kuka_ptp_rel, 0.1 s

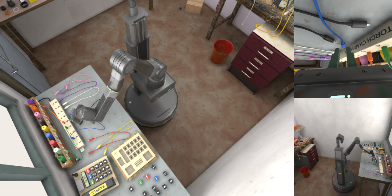R joints 79 44 83 -57 51 -75, 1 -636 37, -59 -38 -72, 54 -84 0, 16. Torso joints 281. Base. Camera 617 -469 1155, -34 23 -91, 60 80 -2

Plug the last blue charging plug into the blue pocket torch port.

PTP_REL {A1 0.42, A2 0.59, A3 -0.14, A4 -0.43, A5 -0.53, A6 0.28}
